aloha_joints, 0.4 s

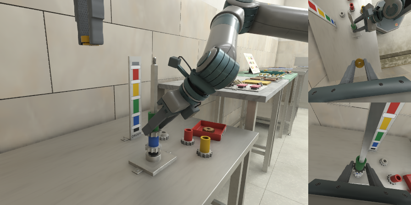R joints 104 -11 -117 94 -119 81 125, 650 131 115, 69 -15 -71, -21 -98 0, 48. L joints 130 34 -125 73 123 -90 106, 680 324 354, 0 0 -100, -97 23 0, 33. Torso joints 581. Base. Camera 385 588 318, 49 -84 -23, -86 -50 1
[2.261, 0.598, -2.190, 1.278, 2.145, -1.573, 1.845, 0.26, 1.817, -0.192, -2.049, 1.640, -2.072, 1.422, 2.181, 0.37, 0.581, 0.000, 0.000, 0.000]

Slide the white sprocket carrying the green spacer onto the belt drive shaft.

[2.262, 0.598, -2.190, 1.277, 2.145, -1.574, 1.845, 0.01, 1.816, -0.193, -2.050, 1.638, -2.072, 1.421, 2.180, 0.52, 0.581, 0.000, 0.000, 0.000]
